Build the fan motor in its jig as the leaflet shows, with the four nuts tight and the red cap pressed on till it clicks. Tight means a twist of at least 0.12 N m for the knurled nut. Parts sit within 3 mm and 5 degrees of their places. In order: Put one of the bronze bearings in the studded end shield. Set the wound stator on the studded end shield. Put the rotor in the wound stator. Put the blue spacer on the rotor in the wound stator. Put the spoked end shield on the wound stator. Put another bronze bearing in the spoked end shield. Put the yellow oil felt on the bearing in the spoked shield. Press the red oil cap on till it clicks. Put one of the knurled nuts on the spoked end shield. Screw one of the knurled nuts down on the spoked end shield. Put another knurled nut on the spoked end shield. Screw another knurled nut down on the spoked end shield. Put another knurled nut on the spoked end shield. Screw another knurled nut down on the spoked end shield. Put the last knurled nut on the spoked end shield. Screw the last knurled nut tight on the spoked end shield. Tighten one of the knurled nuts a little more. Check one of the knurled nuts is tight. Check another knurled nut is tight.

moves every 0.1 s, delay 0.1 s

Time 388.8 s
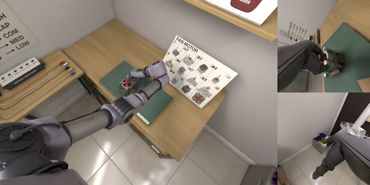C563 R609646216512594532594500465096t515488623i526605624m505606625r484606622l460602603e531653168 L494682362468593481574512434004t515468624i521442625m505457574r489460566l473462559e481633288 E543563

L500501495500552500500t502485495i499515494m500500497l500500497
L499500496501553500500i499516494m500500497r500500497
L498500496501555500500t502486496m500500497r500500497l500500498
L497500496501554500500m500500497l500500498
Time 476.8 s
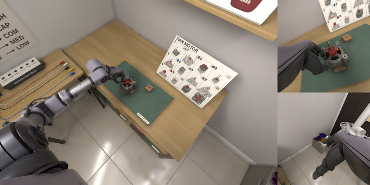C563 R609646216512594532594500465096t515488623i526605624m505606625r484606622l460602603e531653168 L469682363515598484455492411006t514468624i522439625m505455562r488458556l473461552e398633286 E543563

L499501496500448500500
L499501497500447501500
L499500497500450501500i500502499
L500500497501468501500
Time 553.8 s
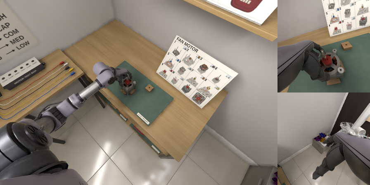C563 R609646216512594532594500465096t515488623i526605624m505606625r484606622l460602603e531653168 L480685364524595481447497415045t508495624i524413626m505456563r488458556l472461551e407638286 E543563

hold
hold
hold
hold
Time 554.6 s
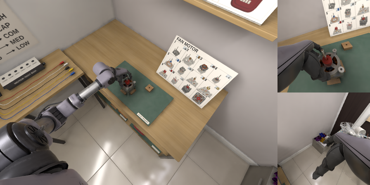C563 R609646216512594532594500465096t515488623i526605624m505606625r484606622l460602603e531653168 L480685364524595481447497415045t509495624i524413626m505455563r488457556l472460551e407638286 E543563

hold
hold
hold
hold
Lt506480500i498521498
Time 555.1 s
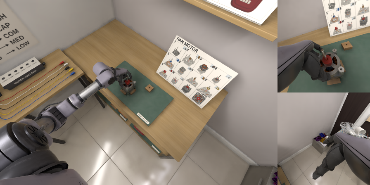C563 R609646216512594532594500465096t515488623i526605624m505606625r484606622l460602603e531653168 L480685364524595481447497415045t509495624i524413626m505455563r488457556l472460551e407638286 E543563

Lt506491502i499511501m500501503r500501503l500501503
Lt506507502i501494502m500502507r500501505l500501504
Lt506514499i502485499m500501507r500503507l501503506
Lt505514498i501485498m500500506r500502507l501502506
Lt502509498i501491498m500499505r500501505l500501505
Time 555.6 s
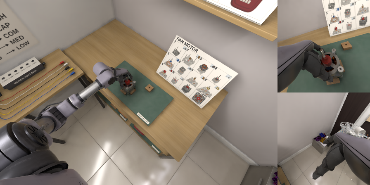C563 R609646215512594532594500465096t515488623i526605624m505606625r484606622l460602603e531653168 L480685363524595481447496415064t515507624i525400626m505457570r489460563l473463557e407638286 E543563

hold
hold
Lm500500501
hold
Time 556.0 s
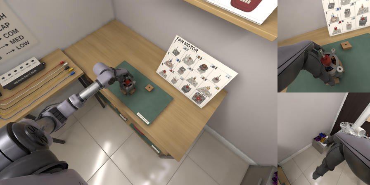C563 R609646216512594532594500465096t515488623i526605624m505606625r484606622l460602603e531653168 L480685363524595481447496415070t515511623i526397625m505456574r489460566l473463560e407638286 E543563

hold
L500491500
L500481500
L499473500
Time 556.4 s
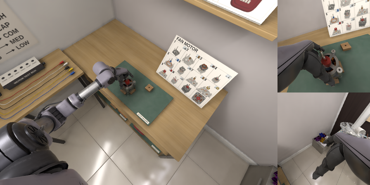C563 R609646216512594532594500465096t515488623i526605624m505606625r484606622l460602603e531653168 L480683363524595481447496415070t515511623i526397625m505456574r489460566l473463560e406637286 E543563

L499467500500500499500
L497459502497497496500
L492456506493495493500
L484460510491493492500
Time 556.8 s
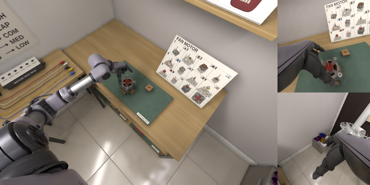C563 R609646216512594532594500465096t515488623i526605624m505606625r484606622l460602603e531653168 L479667363528594479450496414070t515511623i526397625m505456574r489460566l473463560e398630292 E543563

L478467514490492490500
L469481519489492489500
L463493524490492490500
L474497518494494494500
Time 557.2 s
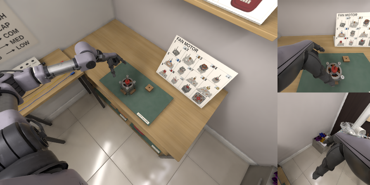C563 R609646216511594532594500465096t515488623i526605624m505606625r484606622l460602603e532653168 L467655371546583469460488409070t515511623i526397625m505456574r489460566l473463560e380591306 E543563

L491499507
L500501500
hold
L499500501500500500500
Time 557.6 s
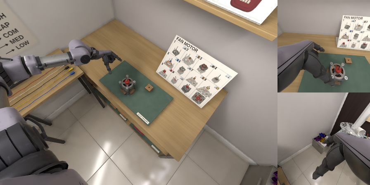C563 R609646216512594532594500465096t515488623i526605624m505606625r484606622l460602603e531653168 L465655373548582469461487409070t515511623i526397625m505456574r489460566l473463560e379587307 E543563

hold
hold
hold
hold
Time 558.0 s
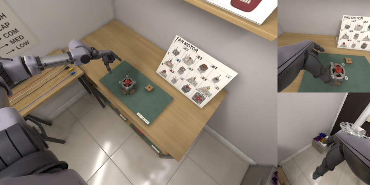C563 R609646216512594532594500465096t515488623i526605624m505606625r484606622l460602603e531653168 L464655373548582469461487409070t515511623i526397625m505456574r489460566l473463560e379587307 E543563

hold
hold
hold
hold
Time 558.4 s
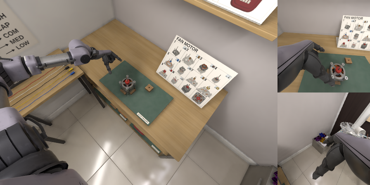C563 R609646216512594532594500465096t515488623i526605624m505606625r484606622l460602603e531653168 L464655373548582469461487409070t515511623i526397625m505456574r489460566l473463560e379587307 E543563

hold
hold
hold
hold
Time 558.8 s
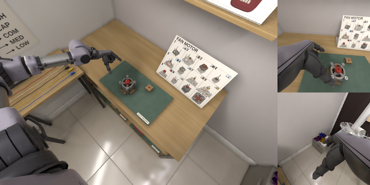C563 R609646216512594532594500465096t515488623i526605624m505606625r484606622l460602603e531653168 L464655373548582469461487409070t515511623i526397625m505456574r489460566l473463560e379587307 E543563

done
